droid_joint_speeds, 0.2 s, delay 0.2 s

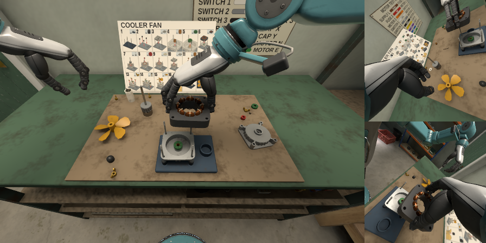R joints 139 32 -109 108 133 -47 -24, 447 -19 177, 0 1 -100, 6 100 1, 90, tips 14 -6 124, 24 100 126, 7 100 125. L joints 82 59 -29 109 92 -96 0, 500 284 201, 0 0 -100, -70 71 0, 24, tips 15 -27 124, 24 -66 125, 6 -67 125. Torso joints 189. Base. Head 0 48. Camera 200 0 399, 67 0 -74, 0 -100 0

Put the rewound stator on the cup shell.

[-0.07, -0.05, -0.11, 0.13, -0.11, 0.21, 0.03, 0.21, 0.000, 0.000, 0.000, 0.000, 0.000, 0.000, 0.000, 0.000, 0.000, -0.01, 0.00, 0.00, 0.00, 0.00, 0.01, 0.00, 0.75, 0.000, 0.000, 0.000, 0.000, 0.000, 0.000, 0.000, 0.000, 0.000, 0.003, 0.000, 0.000, 0.00, 0.00, 0.00]
